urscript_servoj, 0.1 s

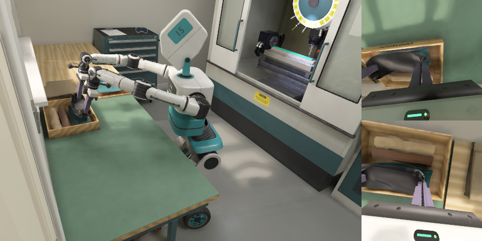R joints 101 24 -94 42 -84 82 2, 693 -258 104, 27 8 -96, 27 -96 0, 3. L joints 106 -11 -105 38 104 -75 64, 638 -67 103, 31 -10 -95, -24 95 -18, 4. Torso joints 227. Base. Camera 472 1283 837, -26 -82 -51, -96 25 8
servoj([1.7702, 0.4186, -1.6463, 0.7273, -1.4629, 1.4306, 0.0412]) # right
rq_move(248) # right
servoj([1.8532, -0.1850, -1.8331, 0.6661, 1.8203, -1.3143, 1.1103]) # left
rq_move(247) # left
set_torso([0.227])
set_base([0.000, 0.000, 0.0000])

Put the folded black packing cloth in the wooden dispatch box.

servoj([1.7687, 0.4195, -1.6466, 0.7293, -1.4637, 1.4289, 0.0410]) # right
rq_move(253) # right
servoj([1.8517, -0.1847, -1.8337, 0.6674, 1.8190, -1.3130, 1.1127]) # left
rq_move(255) # left
set_base([0.000, 0.000, 0.0001])
